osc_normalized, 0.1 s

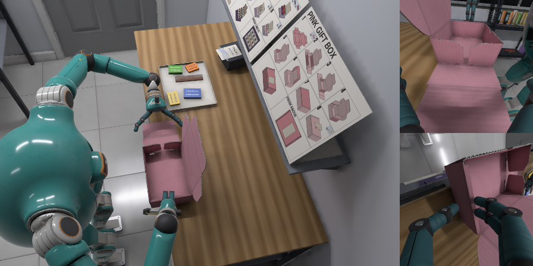R 384 -122 902, 11 57 -81, 16 80 58, 25, tips 0 -22 145, 12 21 147, -12 21 147. L 401 225 867, -2 -95 -30, -100 1 2, 126, tips 0 101 126, 12 -102 129, -12 -102 129. Base. Camera 335 -531 2120, 16 49 -86, 98 -21 7

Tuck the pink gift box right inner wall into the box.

[-0.001, -0.002, -0.022, 0.005, -0.001, 0.001, 0.59, 0.000, 0.000, 0.000, 0.000, 0.000, 0.000, 0.000, 0.000, 0.000, 0.000, 0.000, 0.000, 0.000, 0.000, 0.000, -1.00, 0.000, 0.000, 0.000, 0.000, 0.000, 0.000, 0.000, 0.000, 0.000, 0.000, 0.000, 0.000]
